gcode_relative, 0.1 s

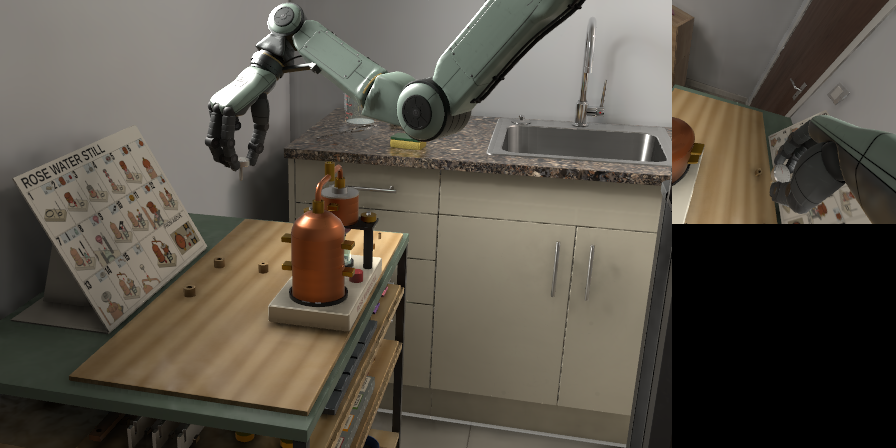R 663 -140 1117, 3 2 -100, 57 82 4, 24, tips 19 34 149, 31 77 150, 8 77 149, -14 52 67. Base. Camera 137 1228 1504, 23 -91 -33, -97 -25 1

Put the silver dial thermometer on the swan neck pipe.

G91 G1 X1.4 Y5.3 Z14.7 A0.0 B0.0 C0.0 S8.7
